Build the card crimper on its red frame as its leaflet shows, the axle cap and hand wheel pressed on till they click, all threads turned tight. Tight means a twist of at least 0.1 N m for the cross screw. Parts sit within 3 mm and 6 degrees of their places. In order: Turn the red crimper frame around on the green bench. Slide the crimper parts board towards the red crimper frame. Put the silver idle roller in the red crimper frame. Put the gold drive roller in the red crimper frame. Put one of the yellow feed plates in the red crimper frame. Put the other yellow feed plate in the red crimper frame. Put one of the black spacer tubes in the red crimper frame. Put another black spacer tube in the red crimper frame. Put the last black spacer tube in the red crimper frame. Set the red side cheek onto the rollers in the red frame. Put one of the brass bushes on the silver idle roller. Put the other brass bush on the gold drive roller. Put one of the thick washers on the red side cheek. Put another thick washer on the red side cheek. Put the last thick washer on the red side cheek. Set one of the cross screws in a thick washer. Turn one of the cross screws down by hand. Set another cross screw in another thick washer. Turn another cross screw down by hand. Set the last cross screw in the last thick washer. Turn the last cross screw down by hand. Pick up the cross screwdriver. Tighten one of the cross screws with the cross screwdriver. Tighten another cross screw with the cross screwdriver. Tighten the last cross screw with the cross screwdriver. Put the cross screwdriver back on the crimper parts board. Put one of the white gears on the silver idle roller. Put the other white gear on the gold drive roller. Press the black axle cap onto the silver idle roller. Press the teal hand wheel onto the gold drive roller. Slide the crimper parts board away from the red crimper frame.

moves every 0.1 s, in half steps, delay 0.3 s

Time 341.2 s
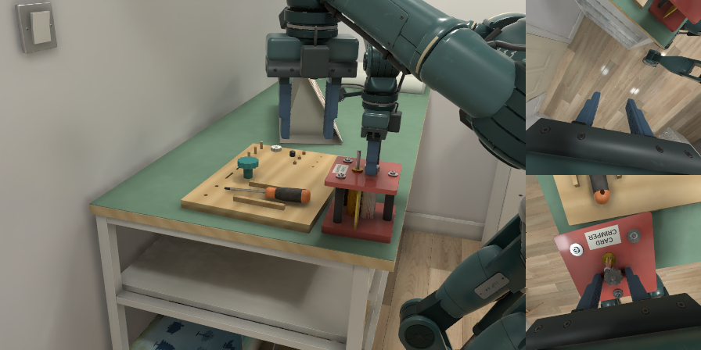C522 R555593492500600499531501595041e564519564 L515551413500600501600500507046e563529364

R491432515
R480446538
R467478566
R459506587502498499500
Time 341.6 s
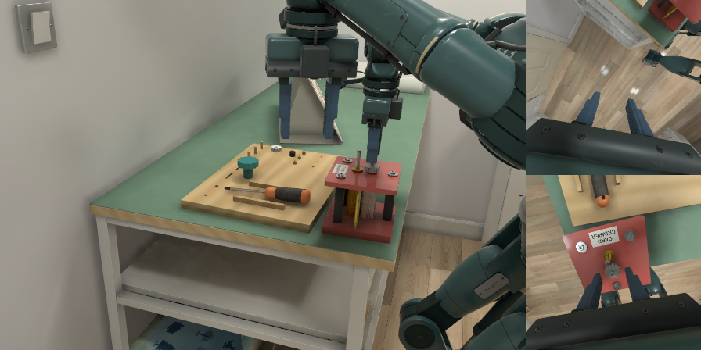C522 R555585493500600499531501595041e566516565 L515551412500600501600500507046e563529364

R454520592
R456524591e533520557
R455526589
R457526588
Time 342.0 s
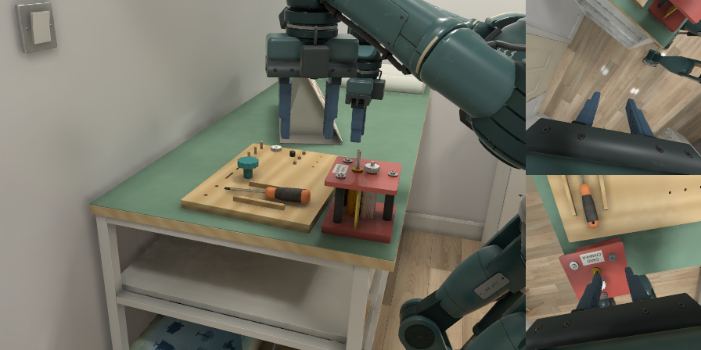C522 R548581508500600499530501595041e572516576 L515551413500600501600500507046e563529364

R456528591501498502500
R456528591
R455526589
R455526589
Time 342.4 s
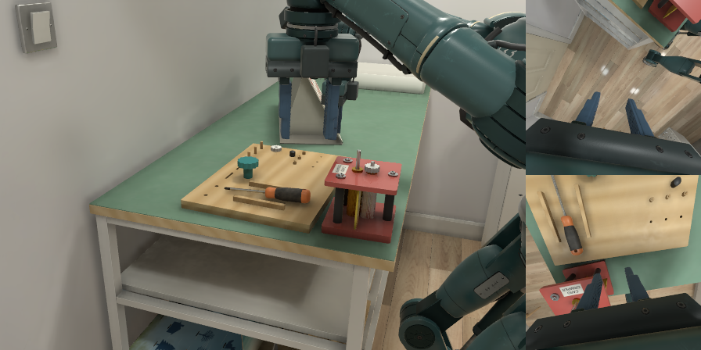C522 R538587527500600500530500595041e579521588 L515551412500600501600500507046e563528364

R455526589500500500500
R457526588
R457526588
R456528591e502512504
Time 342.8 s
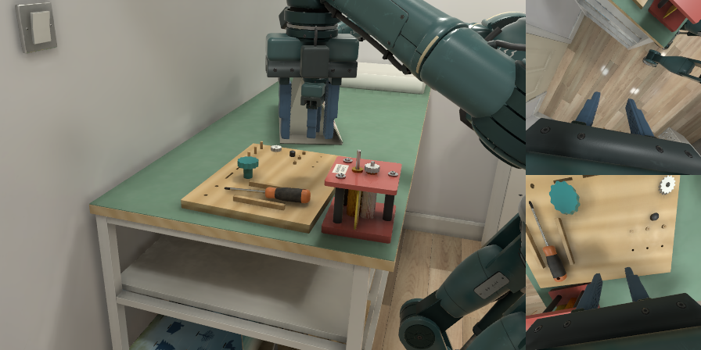C522 R528593547500600499529501596041e584527595 L515551412500600501600500507046e563528364

R455528589500498500500
R454524587
R455526589
R460532580
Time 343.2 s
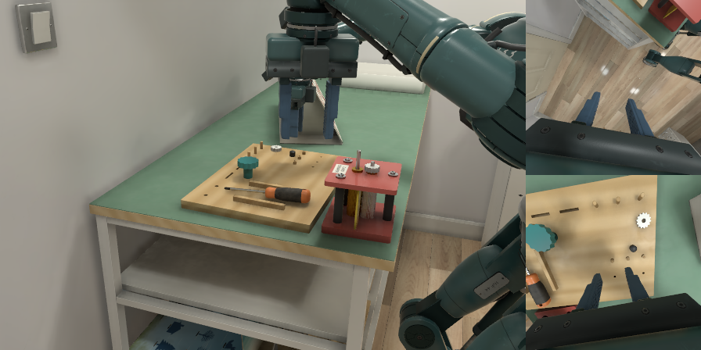C522 R519599567500600499529501596041e586531597 L515551413500600501600500507046e563529364

R467540566
R478536543503498501500
R489522518
R496510502501500502500
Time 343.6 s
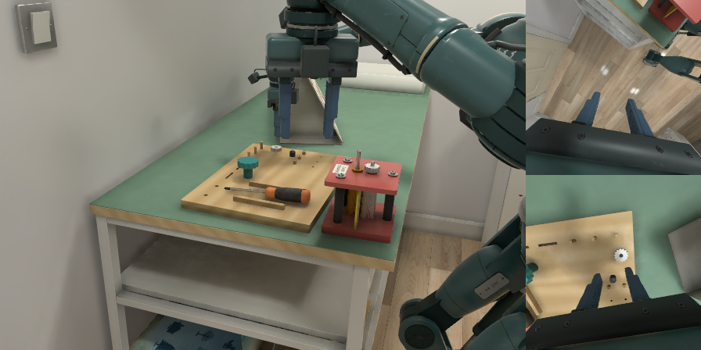C522 R510605585500600499528501596041e584536596 L515551413500600501600500507046e563529365

hold
hold
hold
R500528500
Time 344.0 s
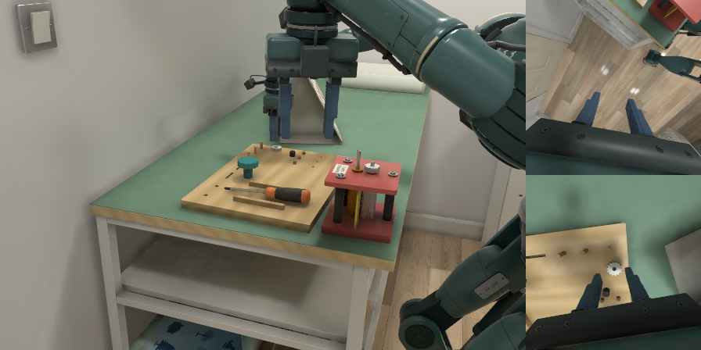C522 R508610589500600500528500596041e581539594 L515551412500600501600500507046e563529365

R501554502
R501548502
R501522502
hold
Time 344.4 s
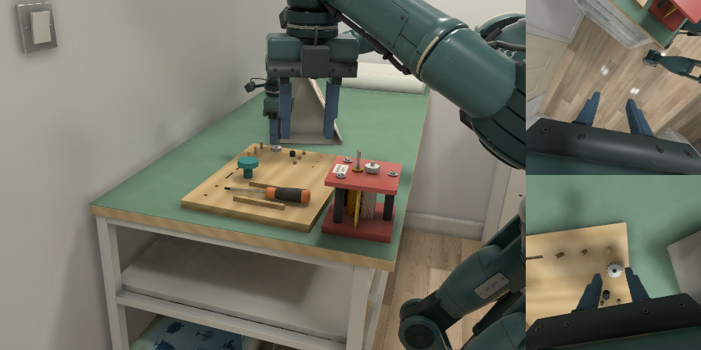C522 R508614589500600500528500596041e581540594 L515551412500600501600500507046e563529365

hold
R500502500500500500479
hold
R500500500
hold
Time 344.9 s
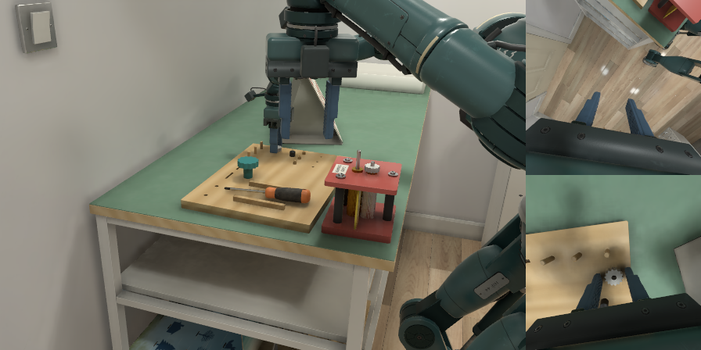C522 R508618590499600500528500596041e581543594 L515551413500600501600500507046e563529365

hold
hold
R500500500500500500492
hold
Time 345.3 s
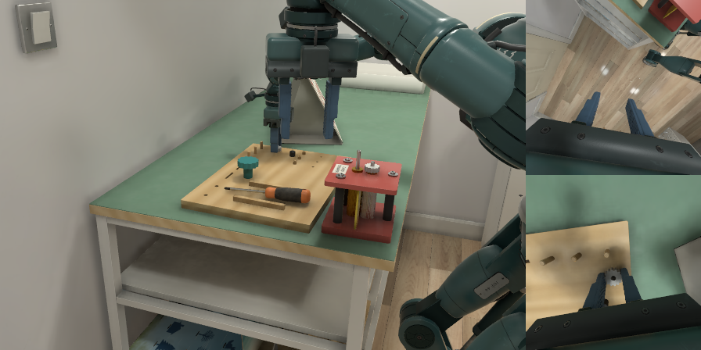C522 R508618590499600500528500596027e581543594 L515551413500600501600500507046e563529365

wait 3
R500492500
R503484497
R512466474
R522452448
R530452427
R537460413499500498500
R539464407e508470503
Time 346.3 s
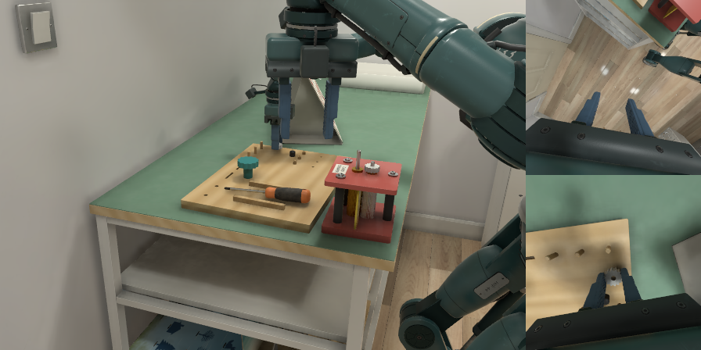C522 R510615588499600500528500596027e582541595 L515551413500600501600500507046e563529365

R540464406499498498500e501470497
R540464406e497472493
R539466407
R539466407
